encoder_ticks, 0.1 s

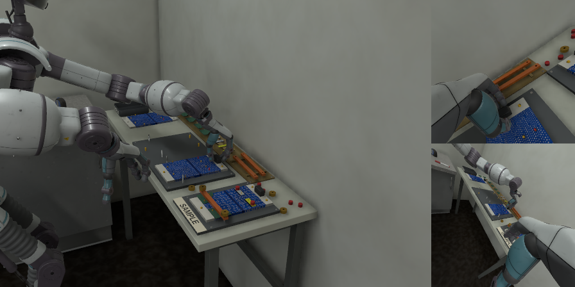R joints 97 132 -86 134 120 -46 -47, 297 -532 195, 0 0 -100, 83 56 0, 119, tips 21 -14 152, 30 130 154, 6 130 155. L joints 87 7 -74 83 34 -87 68, 765 -186 33, -12 1 -99, -99 2 12, 31, tips 21 -32 153, 30 -84 154, 6 -83 155. Torso joints 464. Base. Camera 49 -1585 824, 41 81 -42, 90 -44 2
3146,3553,1071,3567,3412,1528,1511,119,21,-14,152,30,130,154,6,130,155,3043,2130,1207,2990,2429,1063,2818,31,21,-32,153,30,-84,154,6,-83,155,464,0,0,2048

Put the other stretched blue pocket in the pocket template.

3147,3554,1071,3568,3413,1527,1510,119,21,-14,152,30,130,154,6,130,155,3058,2134,1207,3001,2444,1053,2822,31,22,-31,153,30,-83,155,6,-83,154,464,0,0,2048
